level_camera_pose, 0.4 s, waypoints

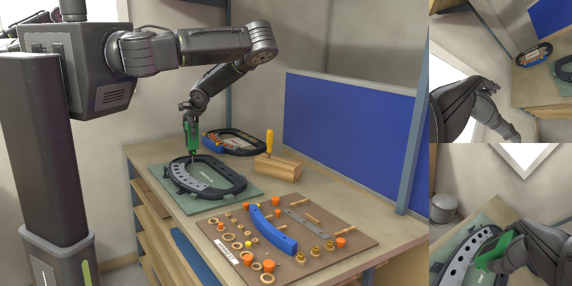R -101 383 1195, -1 100 0, -44 -1 90, 36, tips 13 11 105, 18 60 106, 3 60 106, -10 59 102, -23 54 92. L -522 120 1419, 0 100 0, -54 0 -84, 81, tips 13 10 103, 18 -89 104, 3 -90 105, -11 -90 102, -24 -88 86. Base. Camera 609, -1 33 94, 100 2 0
R475596549499600500456499590036t500500500i500500500m500500500r500500500l500500500 L369530605500600500446500416081t500500500i500500500m500500500r500500500l500500500 B500500500

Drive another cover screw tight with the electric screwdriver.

R469593554502600502454499589021t501542485i499477492m501487495r500494498l500499500 L369530605501600500446500416081
